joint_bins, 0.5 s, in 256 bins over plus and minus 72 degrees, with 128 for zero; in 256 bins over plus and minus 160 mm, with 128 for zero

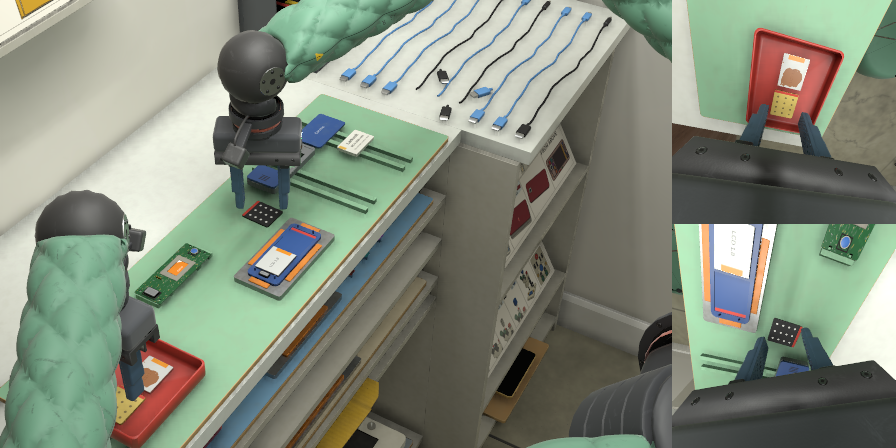R joints 107 16 -103 99 -76 80 -51, 715 121 39, 0 0 -100, 76 65 0, 48. L joints 126 79 -119 123 99 -92 -36, 595 464 60, 0 0 -100, -98 -21 0, 43. Torso joints 457. Camera -62 828 901, 51 -56 -66, -74 -67 0

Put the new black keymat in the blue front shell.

123 129 134 129 124 133 49 111 128 128 128 128 128 128 128 100 130
